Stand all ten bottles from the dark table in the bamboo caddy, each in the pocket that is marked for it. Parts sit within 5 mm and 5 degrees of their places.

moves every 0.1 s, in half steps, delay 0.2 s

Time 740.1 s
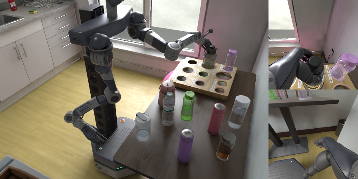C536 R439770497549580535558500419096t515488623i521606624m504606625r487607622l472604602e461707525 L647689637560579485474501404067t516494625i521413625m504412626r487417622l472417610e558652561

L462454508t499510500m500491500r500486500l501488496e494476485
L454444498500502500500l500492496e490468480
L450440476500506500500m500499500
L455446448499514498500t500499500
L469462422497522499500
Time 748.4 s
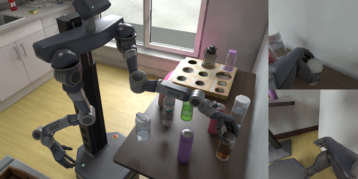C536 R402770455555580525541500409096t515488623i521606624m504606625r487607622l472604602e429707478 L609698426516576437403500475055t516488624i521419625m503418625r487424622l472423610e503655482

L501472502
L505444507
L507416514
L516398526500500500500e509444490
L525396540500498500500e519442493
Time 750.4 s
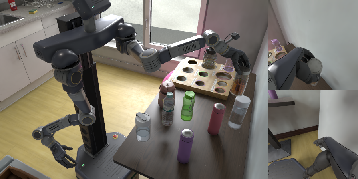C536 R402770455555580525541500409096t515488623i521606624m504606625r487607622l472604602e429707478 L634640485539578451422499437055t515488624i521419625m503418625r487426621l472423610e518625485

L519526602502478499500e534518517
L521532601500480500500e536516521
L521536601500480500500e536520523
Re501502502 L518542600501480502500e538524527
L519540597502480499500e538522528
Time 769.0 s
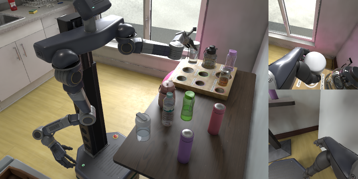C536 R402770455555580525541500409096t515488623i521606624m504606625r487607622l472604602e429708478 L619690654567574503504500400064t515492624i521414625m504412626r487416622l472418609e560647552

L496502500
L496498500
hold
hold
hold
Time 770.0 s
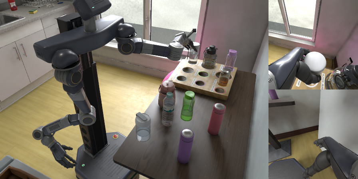C536 R402770455555580525541500409096t515488623i521606624m504606625r487607622l472604602e429708478 L618692654567574503504500400065t515493624i521414625m504412626r487416622l472418609e559648552

L473472497t500508500i500493500m500493500r500491500l500492499
L459460498t500515500i500486500m500488500r500487500l500487496e503476484
L445448497t500512500i500489500m500492500r500488500
L432440495500502500500t500505500i500496500l501494498
L426440491501506502500t500499500
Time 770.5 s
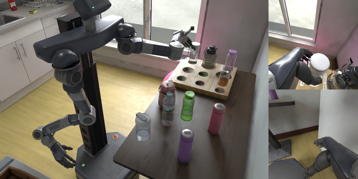C536 R402770455555580525541500409096t515488623i521606624m504606625r487607622l472604602e429708478 L613686653567574503505500400084t515502625i521403626m504404626r487407622l472408608e560645550

L435452473500516500500t500498500
L450468450498526501500t500498500i500501499m500501499r500501500l500499499
L462482427500530500500t500495501i499502500e498492471
L472490408500534500500t500499500i500500499e496492461
L479496399500536500500e494496455
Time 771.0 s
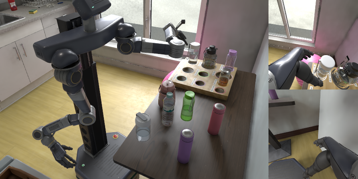C536 R402770455555580525541500409096t515488623i521606624m504606625r487607622l472604602e429708478 L596673647566575496494500400092t515506624i521400626m504400626r487399622l473402606e560640546

L483500397500536500500e492498456
L486500400498536501500t500501500
L488502404498538501500t500501500
L489504408501538502500
L488504411500538500500
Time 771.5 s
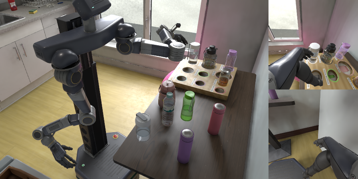C536 R402770455555580525541500409096t515488623i521606624m504606625r487607622l472604602e429708478 L591672620562575475462500407090t515505624i521400625m504400625r487400622l473404606e558640534

L489504412498538501500e491500471
L491504412498538501500e490498472
L491504412498538501500e488504468
L490506410501538502500e484506463
L492504409500538500500
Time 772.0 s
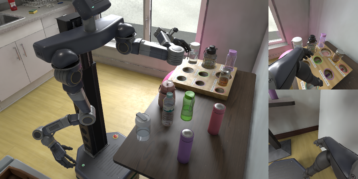C536 R402770455555580525541500409096t515488623i521606624m504606625r487607622l472604602e429707478 L587673594549575456433501426091t515506624i521400625m504400625r487400622l473404606e555641525

L491504407500536500500
L490504405500536500500
L490504404500538500500e470504449
L489504402500536500500
L490504399501536502500
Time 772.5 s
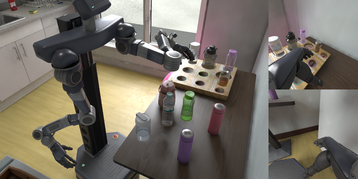C536 R402770455555580525541500409096t515488623i521606624m504606625r487607622l472604602e429707478 L585675568531576443411501454091t515506624i521400625m504400625r487400622l473404606e549643513

L491504397501534502500
L489504395500532500500e443498440
L487504396500530500500
L488502398500528500500
L488502400500524500500
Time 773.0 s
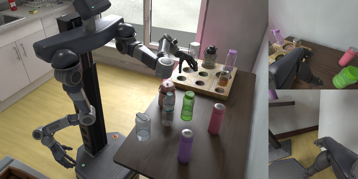C536 R402770455555580525541500409096t515488623i521606624m504606625r487607622l472604602e429708478 L581676540510577437401500485091t515506624i521400625m504400625r487400622l473404606e536644497

L488504404500520500500e425494453
L488504423
L492502450500504500500
L495500476
hold
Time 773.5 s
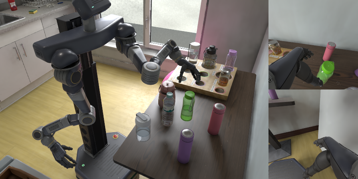C536 R402770455555580525541500409096t515488623i521606624m504606625r487607622l472604602e429707478 L578678514497577436400500505091t515506624i521400625m504400625r487400622l473404606e517644484

hold
hold
hold
hold
L499500503
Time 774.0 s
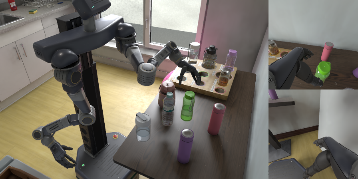C536 R402770455555580525541500409096t515488623i521606624m504606625r487607622l472604602e429707478 L577678510497577436400500505091t515506624i521400625m504400625r487400622l473404606e513644483

hold
L500500504
L499500503
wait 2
L499518492
L499540479498502501500
L498558467e467520491
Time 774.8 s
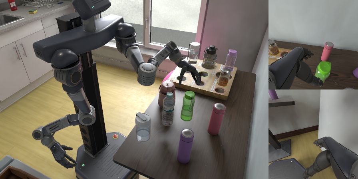C536 R402770455555580525541500409096t515488623i521606624m504606625r487607622l472604602e429707478 L577678511497577436400500505091t515506624i521400625m504400625r487400622l473404606e514644483

L497566458e457516488
L495558459
L496542465t500496500i500506500m500505500r500503500l499505502
L497530475t500488500i500514500m500513500r500511500l499512503
L498520484i500514500m500513500l499513502
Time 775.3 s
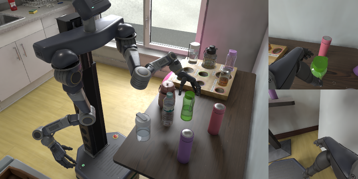C536 R402770455555580525541500409096t515488623i521606624m504606625r487607622l472604602e429708478 L577692501496576436400500506091t515506624i521400625m504400625r487400622l473404606e505649481

Lt500489499i500513500m500512500r500511500l500510500
L498502501t500489499i500513500m500512500r500511500
Lt500499500i500501500m500512500r500511500l500508499
Lt500492500i499503500m499500500r500506500l500498500
Lt501482500i499506500m500500499
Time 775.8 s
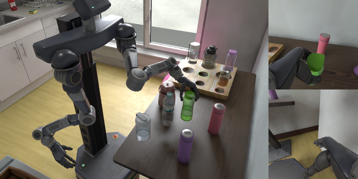C536 R402770455555580525541500409096t515488623i521606624m504606625r487607622l472604602e429708478 L577697497496576436400500506063t515494624i522416625m504416625r487415622l473421609e501650480

Lt501473498i499510499m500501499
Lt501476498i500511499m501504499
Li500514499m500507499r501504499l500501500
Lt500478498
hold
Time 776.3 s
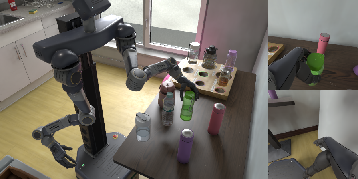C536 R402770455555580525541500409096t515488623i521606624m504606625r487607622l472604602e429708478 L576697497496577436400500506062t516491624i521415625m504415625r487420622l473419609e501650480

Lt499477497r500503500
hold
hold
L500482500
L501464504
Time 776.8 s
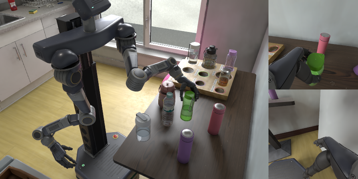C536 R402770455555580525541500409096t515488623i521606624m504606625r487607622l472604602e429708478 L576697497496577436400500506061t516492624i522416625m504416625r487422622l473420609e501650480

L510446520e527478503
L517438541498498501500e550472507
L527446567498486501500e561480516
L537460587500474500500e563484519
L539470592499468498500e560488523
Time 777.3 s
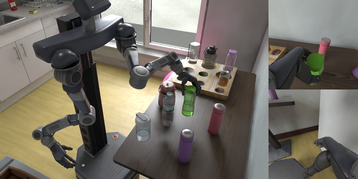C536 R402770455555580525541500409096t515488623i521606624m504606625r487607622l472604602e429707478 L579688501496576436400499506061t514492624i521416625m504415625r487421622l473420609e506646481

L535476589499464498500t503477498m501507499e548488520
L533482584500462500500e539490520
L532486580500462500500e531492514
L533488577502464499500e529492515
L530488576502464499500
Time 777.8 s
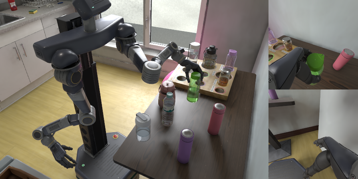C536 R402770455555580525541500409096t515488623i521606624m504606625r487607622l472604602e429708478 L590680525515576437403499476061t515492624i521416625m504415625r487422622l473420609e520643486

L529490572500462500500
L528490571500462500500
L528490571502462499500e517492511
L530490570502462499500e517490511
L528492571500464500500e523490515
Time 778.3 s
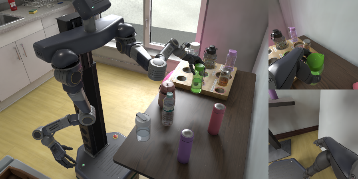C536 R402770455555580525541500409096t515488623i521606624m504606625r487607622l472604602e429707478 L599678545536577446417499444061t515492625i522416625m504415625r487422622l473420609e527641490

L528492571500464500500e523490517
L530492570502462499500e521488518
L531490572502462499500
L531492572502462499500
L532492574502462499500
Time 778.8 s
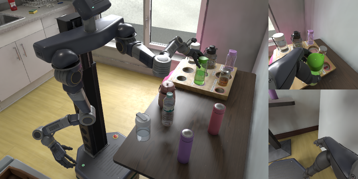C536 R402770455555580525541500409096t515488623i521606624m504606625r487607622l472604602e429708478 L609677565552577462442499419061t515492625i522416625m504415625r487422622l473420609e534638494

L532496575500462500500e530486529
L536496578500462500500e535482538
L538500584500464500500e541486547
L539506588502466499500e541502553
L535512583502474499500e541510559
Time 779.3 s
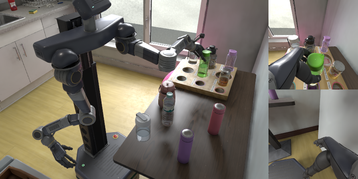C536 R402770455555580525541500409096t515488623i521606624m504606625r487607622l472604602e429707478 L620676586561577483474500404061t515492625i522416625m504416625r487422622l473420609e542635502

L530520570499484498500
L516528543499492498500
L504528518
L499518503
hold
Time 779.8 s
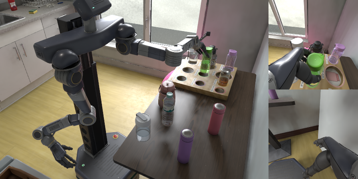C536 R402770455555580525541500409096t515488623i521606624m504606625r487607622l472604602e429708478 L629681606563577496494500400061t515492625i522416625m504415625r487422622l473420609e552638516

hold
hold
hold
hold
L495494498
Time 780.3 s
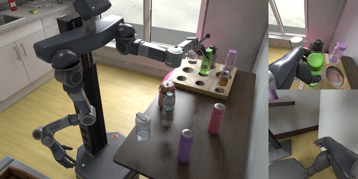C536 R402770455555580525541500409096t515488623i521606624m504606625r487607622l472604602e429708478 L630684607563577496494500400061t515492625i522416625m504415625r487422622l473420609e552640517

hold
L495494498
hold
hold
hold
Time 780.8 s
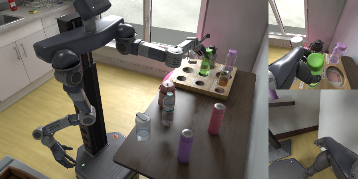C536 R402770455555580525541500409096t515488623i521606624m504606625r487607622l472604602e429708478 L629684607563577496494500400061t515492625i522416625m504415625r487422622l473420609e552640517

hold
hold
hold
hold
hold
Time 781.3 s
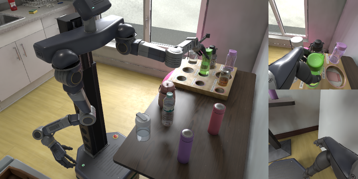C536 R402770455555580525541500409096t515488623i521606624m504606625r487607622l472604602e429708478 L629684607563577496494500400061t515492625i522416625m504415625r487422622l473420609e552640517

L496498500
L496502500
L496506500501500502500
L496506500499500503500
L496506501499500503500
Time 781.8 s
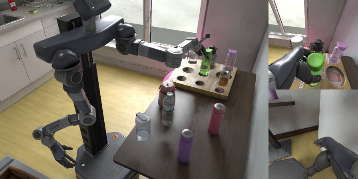C536 R402770455555580525541500409096t515488623i521606624m504606625r487607622l472604602e429708478 L629684607563577496494500400061t515492625i522416625m504415625r487422622l473420609e552640517

L498508501
L497508499
L497506499
L496506500e501500502
L496506500e501500502
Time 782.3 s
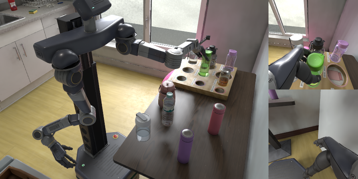C536 R402770455555580525541500409096t515488623i521606624m504606625r487607622l472604602e429708478 L629688607562578496494500400061t515492625i522416625m504415625r487422622l473420609e552642517

L496506501e501500502
L496506501
L497506499
L497508499
L496508500
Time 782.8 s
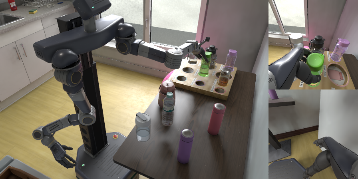C536 R402770455555580525541500409096t515488623i521606624m504606625r487607622l472604602e429708478 L629691607562578496494500400061t515492625i522416625m504415625r487422622l473420609e552642518

L496506500
L496506500
L497506499
L496506501
L496506501
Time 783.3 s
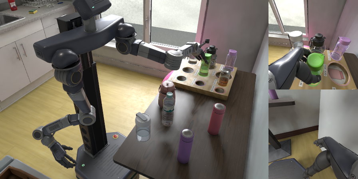C536 R402770455555580525541500409096t515488623i521606624m504606625r487607622l472604602e429708478 L629694606562578496494499400061t515492625i522416625m504415625r487422622l473420609e552644518

L496504500
hold
hold
hold
Lt501486499i499508499m500504499r500501500
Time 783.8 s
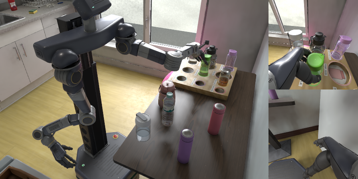C536 R402770455555580525541500409096t515488623i521606624m504606625r487607622l472604602e429708478 L629696607562578496494500400061t515492625i522416625m504416625r487422622l473420609e552645518

Lt500498500i500501500m500501500r500501500
L494494500t500501500i500499500m500499500r500499500l500499500
L492490501t500502500i500498500m500497500r500497500l500497500
L485482501t500503500i500496500m500496500r500495500l500496500
L475472501t500506500i500494500m500494500r500491500l500493500
